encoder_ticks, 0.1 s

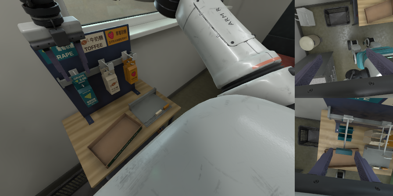R joints 118 18 -105 70 -69 89 50, 561 -106 383, 13 0 -99, -2 -100 0, 62. L joints 8 147 35 90 -24 115 -148, 257 270 626, 0 0 -100, 0 -100 0, 128. Torso joints 391. Base. Head -44 47. Camera 128 -55 620, 50 -47 -73, -69 -72 0
3389,2254,849,2841,1264,3062,2614,62,2142,3716,2443,3073,1777,3358,362,128,391,0,0,2048,1553,2580

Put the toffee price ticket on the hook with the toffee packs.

3426,2272,839,2893,1291,3062,2641,62,2142,3718,2443,3070,1777,3360,362,128,390,0,0,2048,1553,2580
